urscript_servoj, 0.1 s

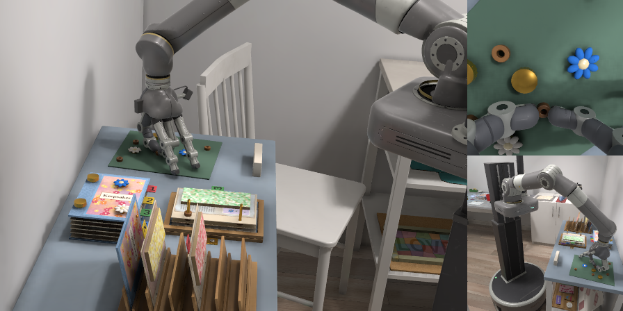R joints 0 69 25 68 -45 61 -153, 697 169 10, -7 2 -100, -97 24 7, 9, tips 0 -19 157, 30 113 167, 0 13 159, -30 113 166. Torso joints 831. Base. Camera -428 1441 866, 51 -73 -45, -79 -60 7
servoj([0.0023, 1.2127, 0.4401, 1.1922, -0.7793, 1.0610, -2.6753])
rq_move(240)
set_thumb([0.000, -0.019, 0.157])
set_index([0.030, 0.113, 0.167])
set_middle([0.000, 0.013, 0.159])
set_ring([-0.030, 0.113, 0.166])
set_torso([0.831])
set_base([0.000, 0.000, 0.0000])

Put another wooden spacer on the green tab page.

servoj([0.0041, 1.2003, 0.4419, 1.1999, -0.7782, 1.0667, -2.6769])
rq_move(255)
set_thumb([0.000, -0.017, 0.156])
set_index([0.030, 0.108, 0.170])
set_middle([0.000, 0.010, 0.158])
set_ring([-0.030, 0.105, 0.171])
set_base([0.000, 0.000, 0.0003])
